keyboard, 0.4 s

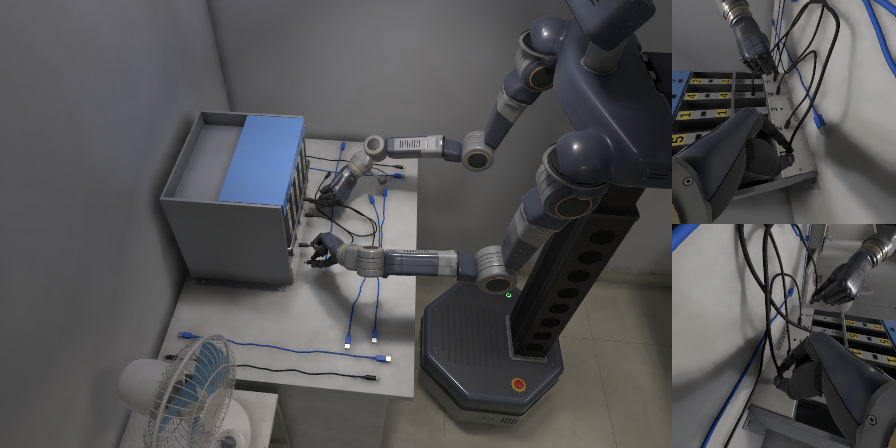R -68 1188 1082, -81 58 8, -11 -2 -99, 0, tips 16 37 124, 17 54 126, 6 44 72, -10 40 64, -21 39 57. L -78 1159 836, -72 70 0, 6 5 -100, 1, tips 15 -35 124, 16 -57 126, 7 -44 67, -10 -42 60, -22 -40 53. Base. Camera 1234, -1 77 64, 100 2 0

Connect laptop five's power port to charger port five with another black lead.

R> a5 r2 w1 thumb 0 4 -1 index 1 -3 -1 middle 0 0 -4 ring 0 0 -4 little 0 1 -2 L> x1
